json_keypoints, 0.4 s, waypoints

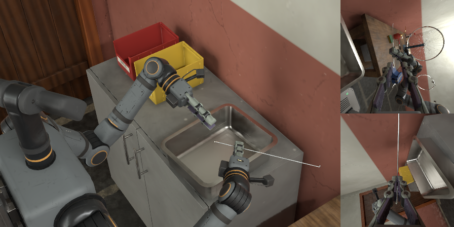R 579 -45 264, 62 75 -23, -31 -4 -95, 0. L 543 50 315, 18 -91 -36, -17 -39 90, 24. Camera -61 -872 1382, 34 65 -68, 85 -52 -8
{"right": {"points": [504.6, -135.0, 291.7, 581.9, -44.6, 273.2, 575.6, -45.3, 254.2]}, "left": {"points": [521.1, 159.9, 358.7, 539.5, 41.7, 334.9, 547.1, 59.1, 295.1]}}

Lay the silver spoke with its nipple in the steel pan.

{"right": {"points": [466.0, -131.3, 293.7, 512.4, -20.9, 281.8, 508.4, -23.1, 262.3]}, "left": {"points": [517.9, 168.1, 377.1, 512.9, 50.0, 346.8, 513.9, 68.5, 306.7]}}
